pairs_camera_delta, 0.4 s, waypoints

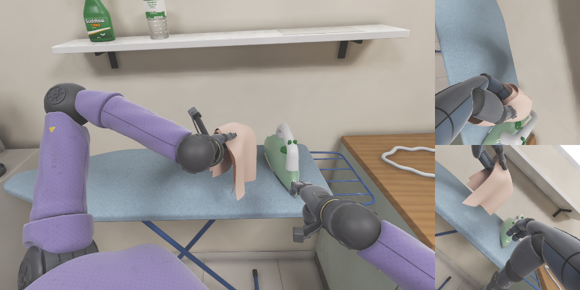R 200 157 601, 2 60 80, -6 -80 60, 83, tips 17 -11 104, 26 92 106, 7 92 106. L 31 -18 656, 71 -34 61, 47 -42 -78, 0, tips 17 -32 107, 26 -48 108, 7 -48 108. Camera 1420, -5 -86 -51

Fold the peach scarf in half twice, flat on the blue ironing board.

R: position x=-1 y=+0 z=+0 rotation rx=-0.1 ry=+0.1 rz=+0.0 thumb thumb_x=+0 thumb_y=+0 thumb_z=+0 index index_x=+0 index_y=+0 index_z=+0 middle middle_x=+0 middle_y=+0 middle_z=+0 | L: position x=-59 y=-31 z=+66 rotation rx=-0.1 ry=+0.0 rz=+0.0 grip=-1 thumb thumb_x=+5 thumb_y=-39 thumb_z=-22 index index_x=+0 index_y=+28 index_z=-19 middle middle_x=+0 middle_y=+18 middle_z=-10
